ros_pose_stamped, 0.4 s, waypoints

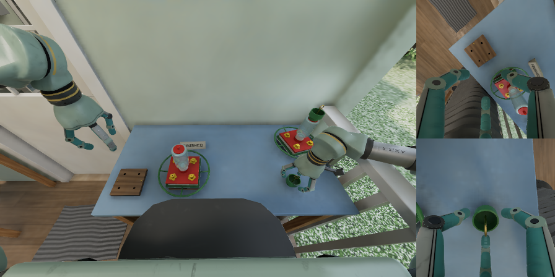R 361 -367 47, 0 0 -100, -62 78 0, 65, tips 0 -40 147, 35 20 147, -35 20 147. L 385 312 270, 0 -1 -100, 99 -10 0, 65, tips 0 41 147, 35 -21 147, -35 -20 146. Base. Camera 103 -1 602, 66 -1 -75, -1 -100 0
right_pose: {position: {x: 0.3612, y: -0.3667, z: 0.0471}, orientation: {x: 0.331, y: -0.944, z: -0.002, w: 0.001}}
right_gripper: {position: 0.0647}
right_thumb: {thumb_x: 0.0000, thumb_y: -0.0402, thumb_z: 0.1468}
right_index: {index_x: 0.0348, index_y: 0.0204, index_z: 0.1466}
right_middle: {middle_x: -0.0351, middle_y: 0.0204, middle_z: 0.1467}
left_pose: {position: {x: 0.3852, y: 0.3119, z: 0.2703}, orientation: {x: 0.743, y: 0.669, z: -0.002, w: 0.003}}
left_gripper: {position: 0.0654}
left_thumb: {thumb_x: 0.0000, thumb_y: 0.0408, thumb_z: 0.1467}
left_index: {index_x: 0.0352, index_y: -0.0207, index_z: 0.1466}
left_middle: {middle_x: -0.0353, middle_y: -0.0199, middle_z: 0.1462}
base: {forward: 0.0000, left: 0.0000, turn_left: 0.000}

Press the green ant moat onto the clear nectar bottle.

right_pose: {position: {x: 0.3611, y: -0.3668, z: 0.0348}, orientation: {x: 0.331, y: -0.944, z: -0.001, w: 0.000}}
right_gripper: {position: 0.0334}
right_thumb: {thumb_x: 0.0000, thumb_y: -0.0264, thumb_z: 0.1449}
right_index: {index_x: 0.0220, index_y: 0.0126, index_z: 0.1443}
right_middle: {middle_x: -0.0222, middle_y: 0.0126, middle_z: 0.1444}
left_pose: {position: {x: 0.3812, y: 0.3582, z: 0.2506}, orientation: {x: 0.743, y: 0.669, z: -0.002, w: 0.003}}
left_gripper: {position: 0.0659}
left_thumb: {thumb_x: 0.0000, thumb_y: 0.0414, thumb_z: 0.1467}
left_index: {index_x: 0.0351, index_y: -0.0206, index_z: 0.1466}
left_middle: {middle_x: -0.0361, middle_y: -0.0193, middle_z: 0.1466}
base: {forward: 0.0001, left: 0.0000, turn_left: 0.000}
